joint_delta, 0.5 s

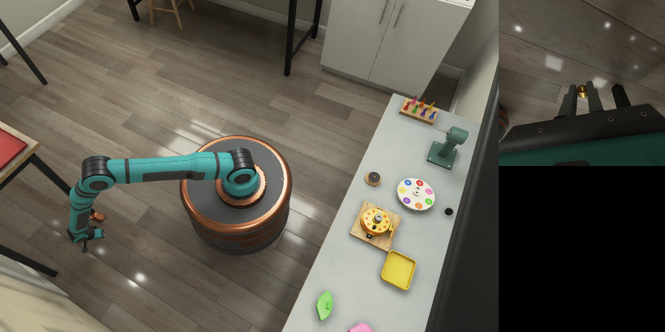R joints 109 66 86 -22 39 118, -263 -761 158, -18 23 -96, -49 -87 -12, 19. Base. Camera 783 -378 1952, -45 27 -85, 56 83 -3

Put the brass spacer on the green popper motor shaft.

R452369637468513293481 B500500500
